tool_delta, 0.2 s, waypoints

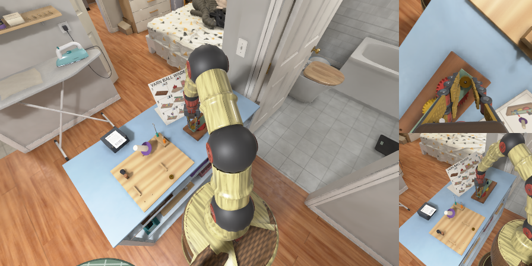R -41 883 651, 0 100 -1, -100 0 2, 25. Base. Camera 967, 0 83 56, 100 0 0

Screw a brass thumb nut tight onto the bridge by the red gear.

R500499500500500534497
